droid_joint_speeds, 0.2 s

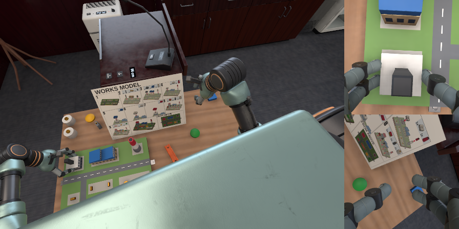R joints -6 17 139 15 -104 43, 424 -266 304, 45 0 -89, 77 -50 39, 27, tips 0 -23 145, 12 22 146, -12 22 146. L joints 6 28 74 47 -87 -19, 422 366 65, -5 -33 -94, -99 17 0, 49, tips 0 33 145, 12 -33 146, -12 -33 146. Torso joints 888. Base. Camera 111 -24 830, 43 -18 -89, -38 -92 0

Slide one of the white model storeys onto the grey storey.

[0.00, 0.01, 0.00, 0.01, 0.00, 0.01, 0.79, 0.000, 0.000, 0.000, 0.000, 0.000, 0.000, 0.000, 0.000, 0.000, -0.01, 0.00, 0.03, 0.00, -0.01, 0.02, 0.60, 0.000, 0.079, 0.015, 0.000, -0.063, 0.010, 0.000, -0.064, 0.011, 0.000, 0.000, 0.000, 0.00]
